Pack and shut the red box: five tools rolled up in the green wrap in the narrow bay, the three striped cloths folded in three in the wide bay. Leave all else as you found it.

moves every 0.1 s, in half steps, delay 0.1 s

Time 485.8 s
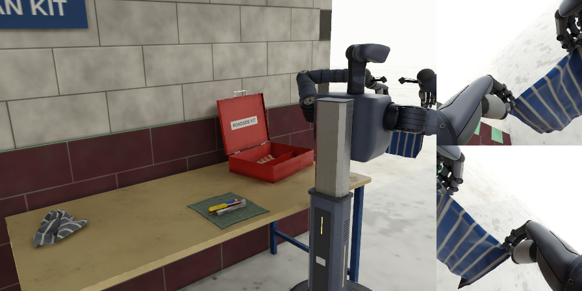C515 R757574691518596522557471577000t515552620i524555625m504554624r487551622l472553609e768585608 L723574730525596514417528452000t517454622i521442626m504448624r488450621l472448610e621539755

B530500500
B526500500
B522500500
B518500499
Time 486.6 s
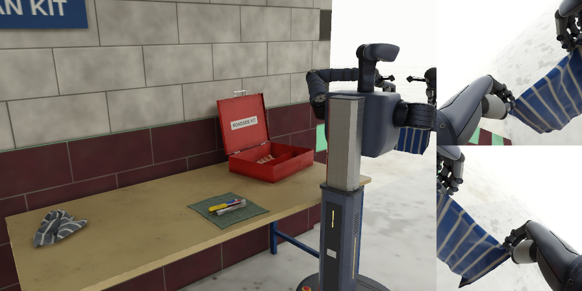C515 R772574704518596522557471577000t515552620i524555625m504554624r487551622l472553609e783585621 L738574743524596514417528452000t517454622i521442626m504448624r488450621l472448610e636539768

hold
hold
hold
hold
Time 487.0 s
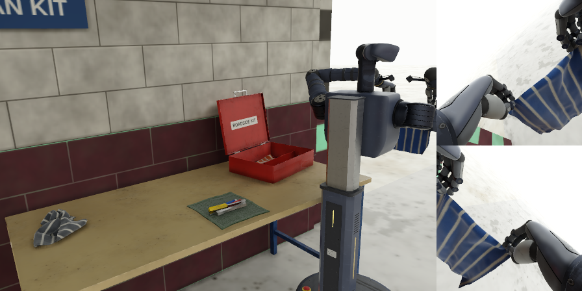C515 R771574704518596523557471577000t515552620i524555625m504554624r487551622l472553609e783585621 L737574742525596515417529452000t517454622i521442626m504448624r488450621l472448610e636539768

hold
hold
hold
B500500503
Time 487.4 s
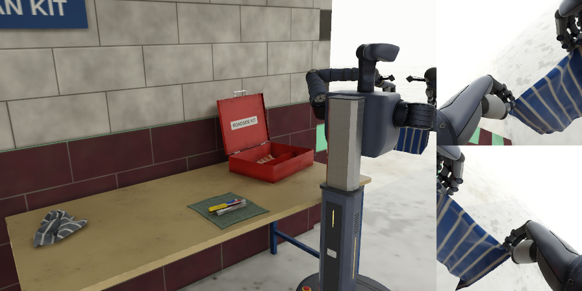C515 R771574704518596522557471577000t515552620i524555625m504554624r487551622l472553609e783585621 L737574742525596515417529452000t517454622i521442626m504448624r488450621l472448610e636539768

B500500509
B500500516
B500500524
B500500530
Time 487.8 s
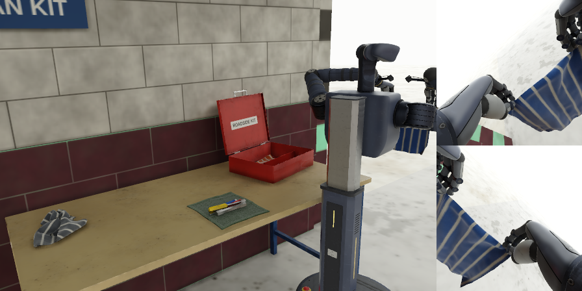C515 R770574707517596523555471578000t515552620i524555625m504554624r487551622l472553609e784585624 L735574744524596515418529450000t517454622i521442626m504448624r488450621l472448610e633539767

R496500502 L496500502 B500500537
B500500542
B500500548
B500500554
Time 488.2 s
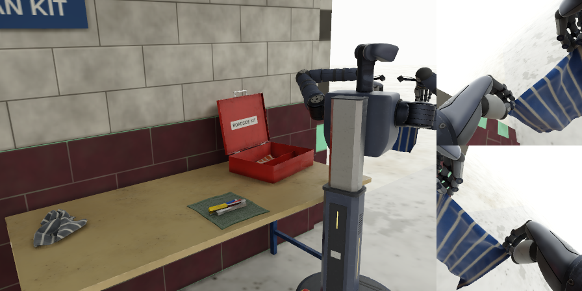C515 R761574719515596525547471584000t515552620i524555625m504554624r487551622l472553609e784585639 L723574753522596518424529441000t517454622i521442626m504448624r488450621l472448610e619539764

B500500560
R497498501 B500500564
B500500568
B500500572
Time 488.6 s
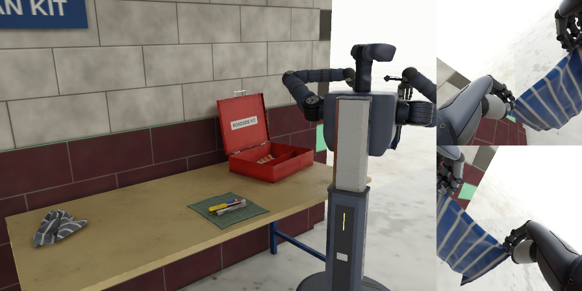C515 R745574737510596527531471591000t516552620i524555625m504554624r487551622l472553609e782585662 L701574763519596521436529429000t517454622i521442626m504448624r488450621l472448610e597539756

L498498499 B500500575
B500500578
B500500581
L498500499 B500500583
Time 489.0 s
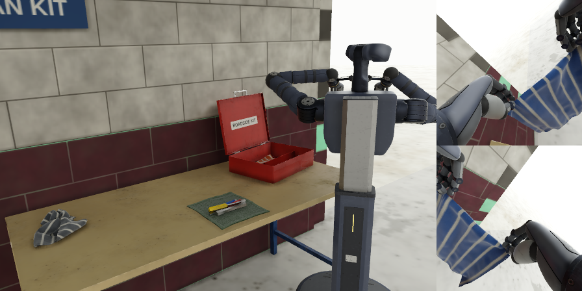C515 R720574755504596528510471595000t516552620i524555625m504554624r487551622l472553609e773585690 L672574771514596525453529416000t517454622i521442626m504448624r488450621l472448610e572539741

B500500584
B500500584
B500500584
B500500584
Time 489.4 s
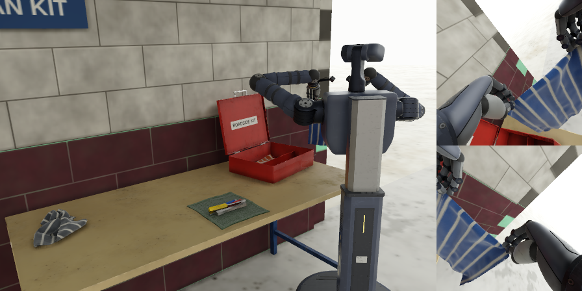C515 R688574769497596528486471595000t516552620i524555625m504554624r487551622l472553609e756585719 L637574771507596528476529407000t517454622i521442626m504448623r488450621l472448610e548539717

R500500500 B500500583
B500500581
B500500579
B500500576
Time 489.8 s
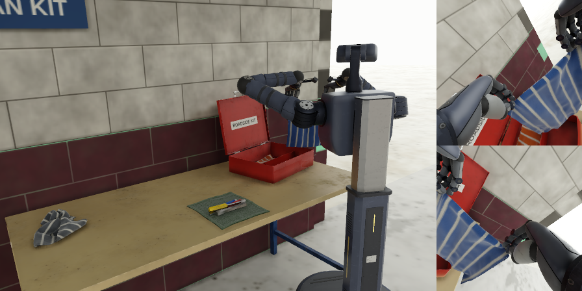C515 R654574773490596527462471588000t516552620i524555625m504553624r487551622l472553609e732585742 L604574763500596529500529404000t517454622i521442626m504448623r488450621l472448610e532539688

B500500572
B500500568
B500500564
B500500560
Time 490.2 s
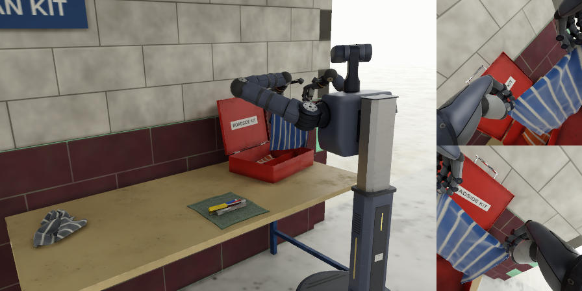C515 R624574770484596524444471578000t516552620i524555625m504553624r487551622l472553609e707585757 L578574749494596528521529407000t517454622i521442626m504448623r488450621l472448610e524539660

B500500554
R503498499 B500500549
B500500543
L503498502 B500500537
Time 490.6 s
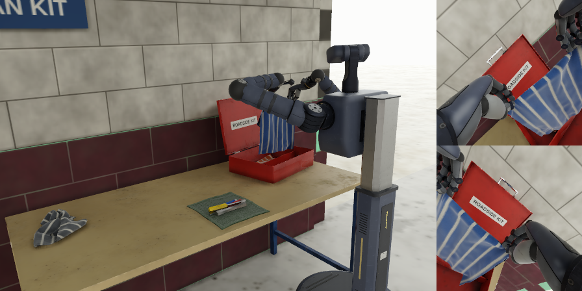C515 R602574763480596521432471567000t516552620i524555625m504553623r487551622l472553609e686585764 L560574735489596526537529411000t517454622i521441626m504449623r488450621l472448610e522539638

R502500501 B500500530
B500500523
L502500501 B500500516
R503500502 L503500502 B500500509
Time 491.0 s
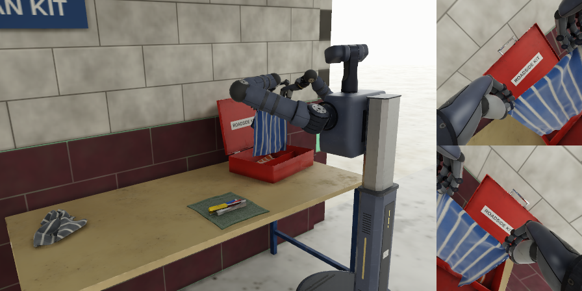C515 R591574758478596519425471560000t516552620i524555625m504553623r487551622l472553609e674585767 L551574725486596525545529415000t517454622i521441626m504449623r488450621l472448610e522539626

hold
L502500501
hold
hold
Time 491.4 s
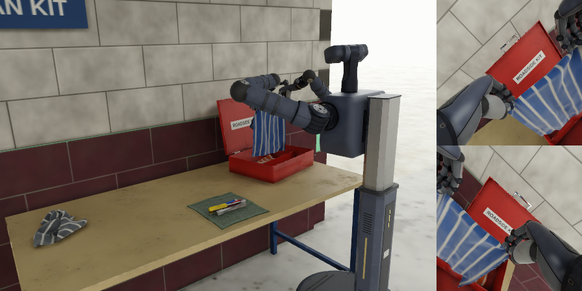C515 R589574757478596518424471559000t516552620i524555625m504553623r487551622l472553609e672585767 L550574724486596525546529416000t517454622i521441626m504449623r488450621l472448610e523539624

hold
hold
hold
hold
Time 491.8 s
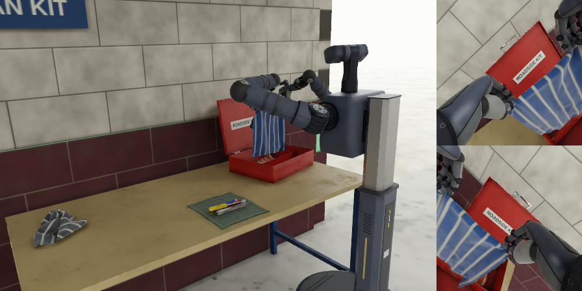C515 R589574757478596518424471559000t516552620i524555625m504553623r487551622l472553609e672585767 L550574724486596525546529416000t517454622i521441626m504449623r488450621l472448610e523539624

hold
hold
hold
hold
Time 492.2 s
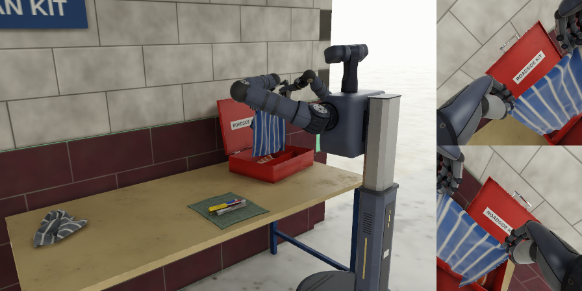C515 R589574757478596518425471559000t516552620i524555625m504553623r487551622l472553609e672585767 L550574724486596525546529416000t517454622i521441626m504449623r488450621l472448610e523539624

R496500514 L497500512
R493500528502498501500 L495500527502498501500
R489500542 L492500542
R488500551501498503500 L489500549502496501500
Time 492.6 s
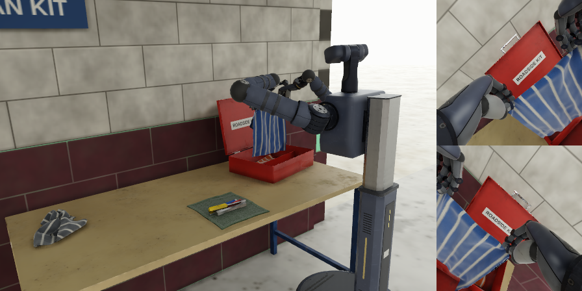C515 R588574760478596519424471558000t516552620i524555625m504553623r487551622l472553609e673585767 L550574727486596525547529417000t517454622i521441626m504449623r488450621l472448610e523539626

R486500555501496503500 L486500550
R484500554501496503500 L488500548502496501500
R484500551 L488500548503496502500e511498539
R485500552501498503500 L488500551e513496538
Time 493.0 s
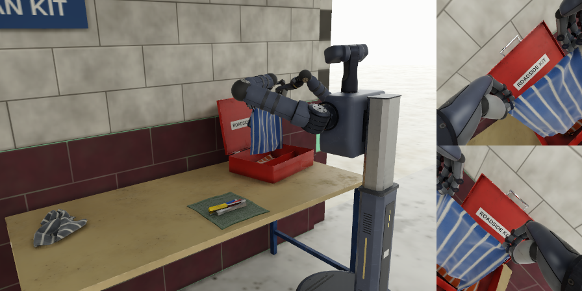C515 R585574772476595518423470556000t516552620i524555625m504553623r487551622l472553609e676586767 L547574738485595526549530418000t517454622i521441626m504449623r488450621l472448610e525539635

R485500552501496503500 L488500551502498501500
R487500553 L489500549502496501500
R484500554503498502500 L489500549503496502500
R485498552502498504500 L488500548
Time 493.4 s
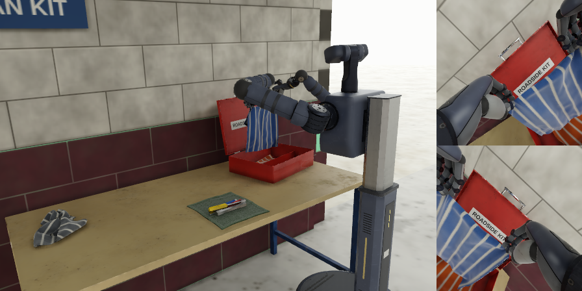C515 R582574783475595518422469555000t516552620i524555625m504553623r487551622l472553609e676586768 L545574749483595526550531419000t517454622i521441626m504449623r488450621l472448610e528539644

R484500551501496503500 L488500548503498502500
R484500551501496503500 L488502548503496502500
R485506549 L489508547e518504536
R489512547503498502500 L489516542502498501500e516506533
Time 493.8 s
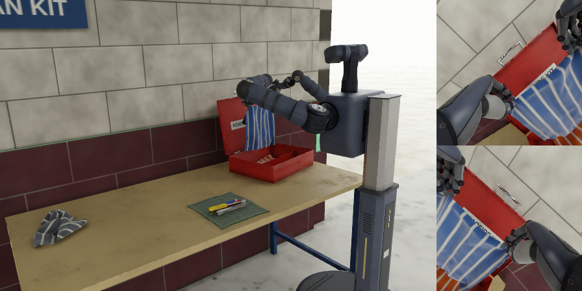C515 R578574795472594518421467552000t516552620i524555625m504553623r487551622l472553609e674586767 L542574760481594528552534421000t517454622i521441626m504449623r488450621l472448610e531541652

R489522542 L489524538
R489530538 L490532533
R488538532 L490536529
R490542529 L490542524
